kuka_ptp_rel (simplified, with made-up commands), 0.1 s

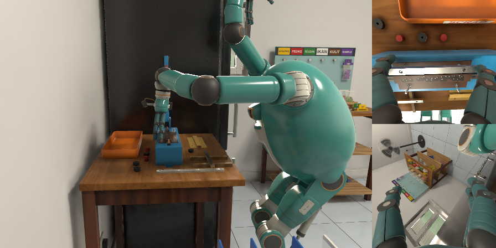R joints 160 -4 41 79 2 115 26, 119 -242 624, -49 -50 -71, 70 26 -66, 126, tips 0 -75 146, 12 74 147, -12 74 147. L joints 105 52 -65 91 -96 93 -23, 570 114 90, 10 -1 -99, 9 -100 2, 126, tips 0 89 136, 12 -80 142, -12 -94 134. Torso joints 394. Base. Camera 386 1253 381, 6 -97 -21, -100 -7 1

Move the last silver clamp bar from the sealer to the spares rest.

L: PTP_REL {A1 0.06, A2 0.00, A3 0.03, A4 -0.02, A5 0.05, A6 0.07, A7 -0.01}
